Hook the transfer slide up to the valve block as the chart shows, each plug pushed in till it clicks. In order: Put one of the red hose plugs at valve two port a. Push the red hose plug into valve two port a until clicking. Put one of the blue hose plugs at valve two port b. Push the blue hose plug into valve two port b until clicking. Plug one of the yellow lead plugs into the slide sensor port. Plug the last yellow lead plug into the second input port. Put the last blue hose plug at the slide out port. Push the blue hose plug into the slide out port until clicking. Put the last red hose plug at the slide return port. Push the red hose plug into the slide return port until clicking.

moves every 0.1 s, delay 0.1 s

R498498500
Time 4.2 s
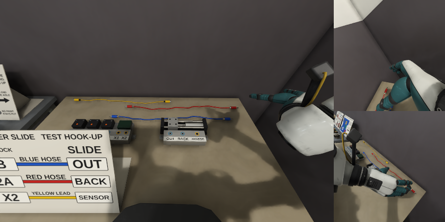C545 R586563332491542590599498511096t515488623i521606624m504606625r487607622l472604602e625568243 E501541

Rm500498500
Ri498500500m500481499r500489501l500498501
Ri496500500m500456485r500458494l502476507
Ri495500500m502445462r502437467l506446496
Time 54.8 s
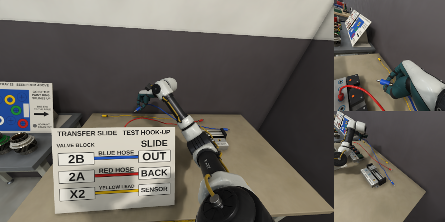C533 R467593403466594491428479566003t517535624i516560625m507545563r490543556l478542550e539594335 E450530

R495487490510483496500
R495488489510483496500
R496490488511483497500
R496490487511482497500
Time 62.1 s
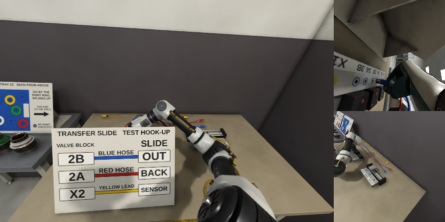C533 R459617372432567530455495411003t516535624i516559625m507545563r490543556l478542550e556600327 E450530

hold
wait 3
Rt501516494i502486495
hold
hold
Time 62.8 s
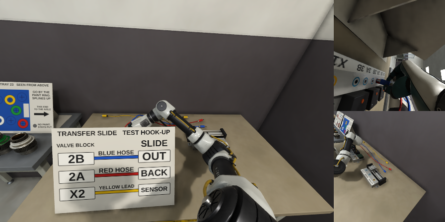C533 R459617372432567530455495411003t517535624i516560625m507545563r490543556l478542550e556600327 E450530

hold
hold
hold
hold
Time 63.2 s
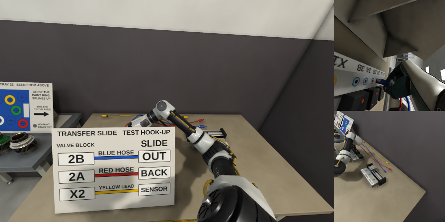C533 R459617372432567530455495411003t517535624i516560625m507545563r490543556l478542550e556600327 E450530

hold
hold
hold
hold
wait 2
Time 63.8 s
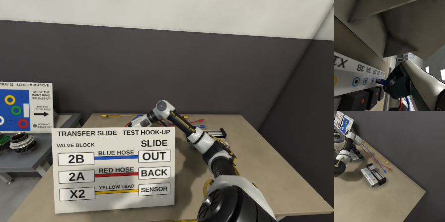C533 R459617372432567530455495411003t517535624i516560625m507545563r490543556l478542550e556600327 E450530

hold
hold
hold
hold
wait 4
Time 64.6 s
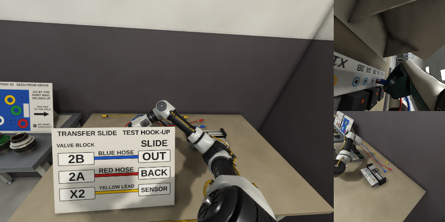C533 R459617372432567530455495411003t517535624i516560625m507545563r490543556l478542550e556600327 E450530

hold
hold
hold
hold
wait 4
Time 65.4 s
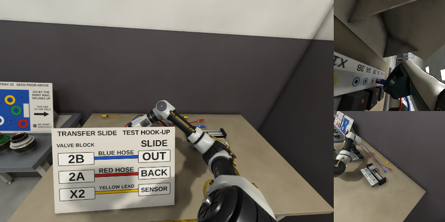C533 R459617372432567530455495411003t517535624i516560625m507545563r490543556l478542550e556600327 E450530

hold
hold
hold
hold
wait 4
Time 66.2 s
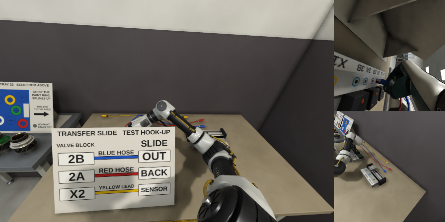C533 R459617372432567530455495411003t517535624i516560625m507545563r490543556l478542550e556600327 E450530

hold
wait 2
R501502499505500498500
R502506499509500497500
R502506498508500497500
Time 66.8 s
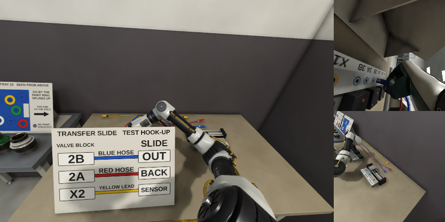C533 R460618373434567534455500411003t517535624i516560625m507545563r490543556l478542550e557600327 E450530

R501504498
R500502499
R499503499
R500502499
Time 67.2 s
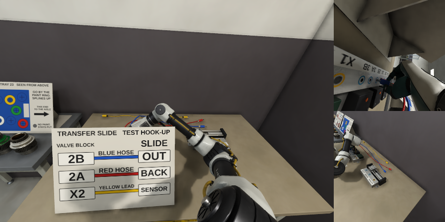C533 R460621373435567536455504411003t517535624i516560625m507545563r490543556l478542550e557601326 E450530

R500502499
R500501499
R500501498
hold
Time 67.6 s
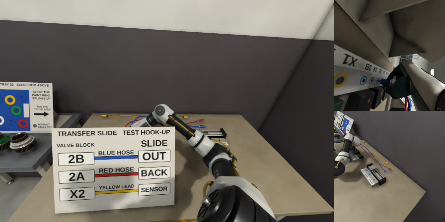C533 R460622373434567536455504411003t517535624i516560625m507545563r490543556l478542550e556602326 E450530

Rt501517494i503483494
R500500499t502520493i504480492
Rt502523491i504477490
Rt502526489i504474488
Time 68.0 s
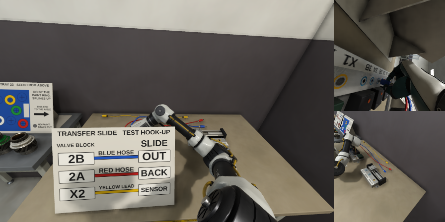C533 R460622373434566536455504411002t517536624i519560625m507545563r490543556l478542550e557601326 E450530

Rt502528487i502471485
Rt503531485i501468483
Rt505531485i504469484
hold
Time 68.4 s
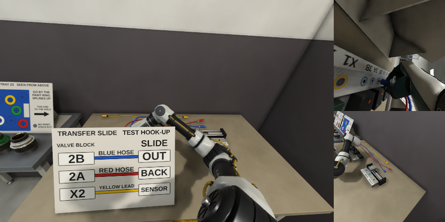C533 R460622373434567535455503411001t516536624i516559625m507545563r490543556l478542550e557602326 E450530

hold
hold
hold
R500500499
R500502499
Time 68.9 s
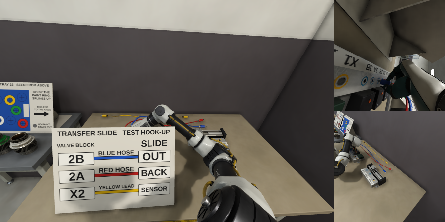C533 R460622373435567536455504411002t516536624i516559625m507545562r490543556l478542550e557602326 E450530

R500504499
R499505499
R499505500
R499504500
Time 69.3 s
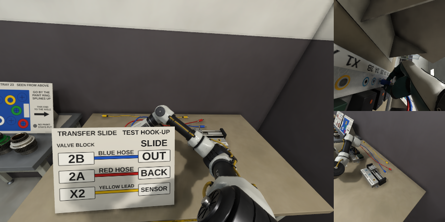C533 R460623373434567536455504411001t516536624i516559625m507545562r490543556l478542550e557602326 E450530

hold
hold
R499500499
R499498499
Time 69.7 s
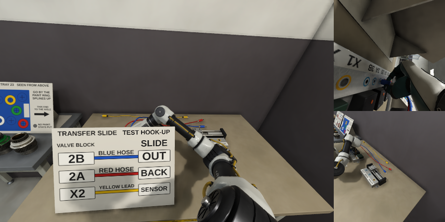C533 R460623373434566536455504411001t516536624i516559625m507545562r490543556l478542550e556602326 E450530

hold
hold
R499499498501500500500
hold
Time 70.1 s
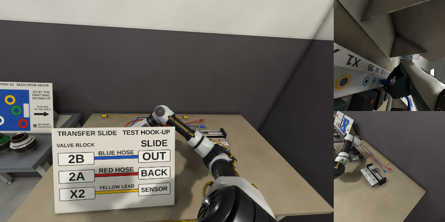C533 R460623373435567536455504411001t516536624i516559625m507545562r490543556l478542550e556602325 E450530

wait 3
R500498499t503517494i503484494
R500497499t500501500i500499500
R500496499t500498500i500502500
R499494499t500496500i500504500
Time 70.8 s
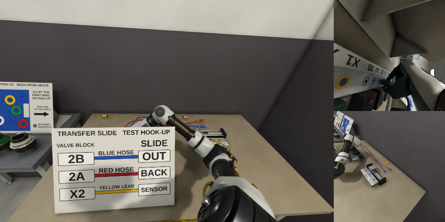C533 R460623373435567536455504411005t516534625i516561625m507545563r490543556l478542550e557602325 E450530

R499491498
R500488498t500500499i499500500
R500488498t500499500i500497500m500500501r500499501l500500501
R500490499i500497500m500500502r500499502
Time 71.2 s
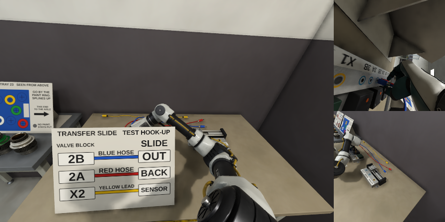C533 R460620373435567536455504411007t516532624i515563625m507545563r490543556l478542551e557601326 E450530

Rt499499500i500499500m500499505r500498504l500498504
Rt499500500m500498507r500499503l501497504
R500498498m500499504r500498507l500499504
Rt499504500i500495500m499500507r500499507l501499506
